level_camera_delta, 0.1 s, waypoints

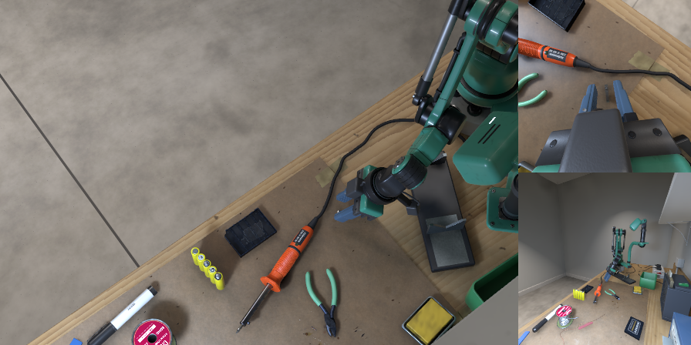R 88 1313 562, -50 86 7, 14 0 99, 25. Camera 1341, -4 90 43, 100 4 0

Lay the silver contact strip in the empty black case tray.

R500511499
